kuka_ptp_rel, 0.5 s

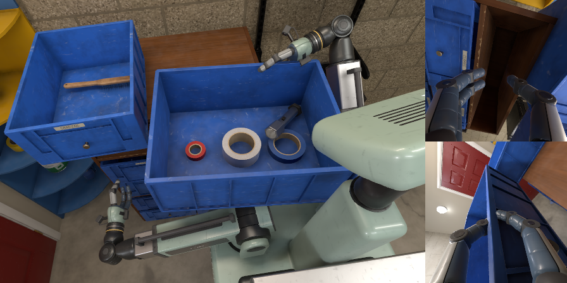R joints -2 129 110 84 -109 99, 405 75 1468, -23 93 -28, 50 -14 -85, 14, tips 0 -9 145, 12 7 146, -12 39 145. L joints 92 76 47 86 -95 87, 280 609 1078, 100 -6 -5, 6 18 98, 38, tips 0 28 146, 12 -27 146, -12 -27 146. Torso joints 692. Camera -186 284 2017, 55 -4 -84, -13 -99 -4

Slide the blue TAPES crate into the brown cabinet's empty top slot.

R: PTP_REL {A1 -7.93, A2 -0.84, A3 7.9, A4 1.33, A5 -1.47, A6 -1.37}
R: GRIP(0.0)
L: GRIP(38.4)
